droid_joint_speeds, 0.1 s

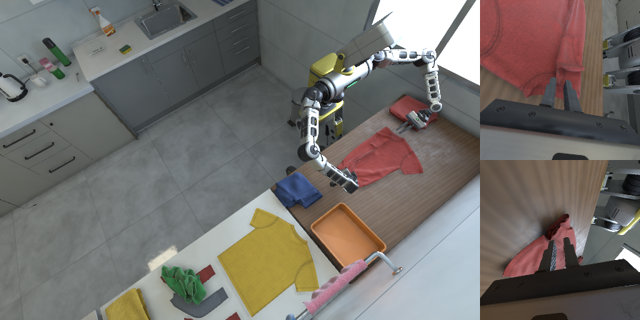R joints 75 46 -111 73 -42 75 108, 380 -200 57, -48 58 -66, -82 -3 57, 16. L joints 75 63 -112 84 141 -63 90, 372 257 62, -22 -70 -68, -95 0 31, 16. Torso joints 445. Base. Camera 651 -923 1345, -49 18 -86, 55 82 -14

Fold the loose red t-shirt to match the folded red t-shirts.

[0.21, 0.09, -0.01, 0.25, -0.11, 0.01, 0.15, 0.86, 0.21, 0.18, 0.00, 0.35, -0.22, 0.09, 0.29, 0.86, 0.000, 0.000, 0.000, 0.00]
